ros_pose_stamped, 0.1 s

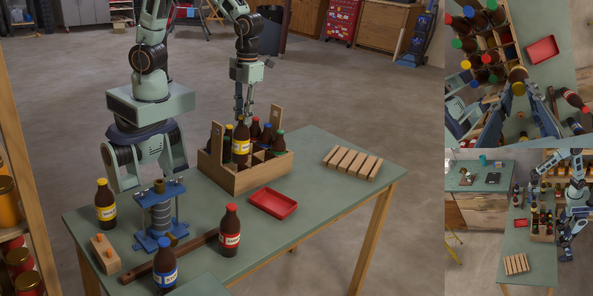R 424 77 294, 1 0 -100, 99 -13 1, 27. Base. Camera 1118 -751 779, -60 64 -49, 71 70 5
pose: {position: {x: 0.4239, y: 0.0766, z: 0.2942}, orientation: {x: 0.753, y: 0.658, z: 0.005, w: 0.005}}
gripper: {position: 0.0275}
base: {forward: 0.0000, left: 0.0000, turn_left: 0.000}

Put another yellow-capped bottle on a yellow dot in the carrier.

pose: {position: {x: 0.4094, y: 0.0855, z: 0.2803}, orientation: {x: 0.753, y: 0.658, z: 0.002, w: 0.000}}
gripper: {position: 0.0003}
base: {forward: 0.0000, left: 0.0001, turn_left: 0.000}
